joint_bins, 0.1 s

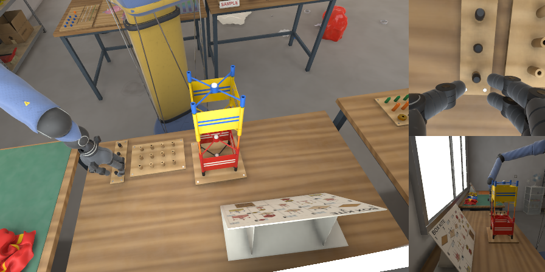R joints 84 69 -129 102 -45 -7 54, 547 -552 60, -2 6 -100, 42 91 5, 31, tips 0 -28 177, 15 24 178, -15 27 178. Torso joints 882. Base. Camera 1150 -404 869, -54 27 -80, 53 85 -7

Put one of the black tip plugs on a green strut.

123 128 132 127 128 127 127 39 128 129 128 128 128 128 128 127 128 128 128 128 128
